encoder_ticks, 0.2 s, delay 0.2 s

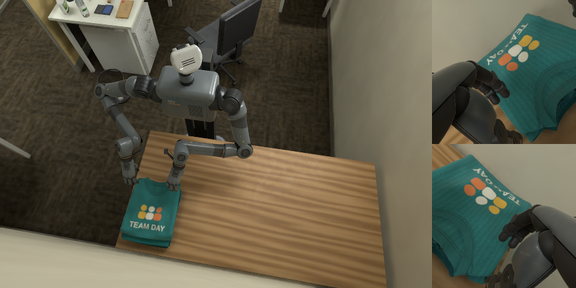R joints -13 67 -20 138 28 -58 47, 434 -252 174, -3 4 -100, 99 14 -3, 54, tips 17 12 123, 27 82 124, 6 82 124, -16 82 121. L joints 25 26 -64 123 3 -89 67, 428 -36 174, -4 -5 -100, -99 17 3, 54, tips 17 -11 124, 27 -82 125, 6 -82 125, -16 -82 121. Torso joints 717. Base. Camera 786 263 1557, -41 -7 -91, -16 99 0
1900,2809,1820,3617,2362,1382,2584,54,17,12,123,27,82,124,6,82,124,-16,82,121,2327,2348,1325,3448,2078,1030,2814,54,17,-11,124,27,-82,125,6,-82,125,-16,-82,121,717,0,0,2048

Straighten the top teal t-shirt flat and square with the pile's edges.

1989,2844,1852,3588,2474,1374,2529,54,17,11,124,27,81,124,6,83,124,-16,82,121,2380,2365,1395,3447,2146,1036,2741,54,17,-11,124,27,-82,125,6,-82,125,-16,-83,121,717,0,0,2048
